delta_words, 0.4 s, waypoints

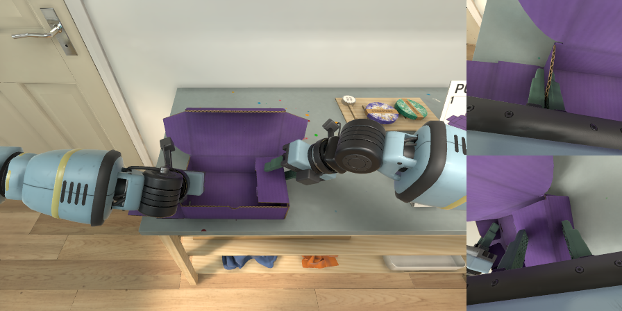R 111 453 333, -49 80 34, 85 53 -1, 52. L -115 503 358, 7 72 69, 100 0 -10, 3. Base. Head 0 50. Camera 527, 0 76 65, 100 0 0

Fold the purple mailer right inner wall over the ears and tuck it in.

R left 4 down 17 away 2 tipaway 14 cw 5 tipright 26 close 8 L left 1 down 4 tipaway 0 open 1 B500500500
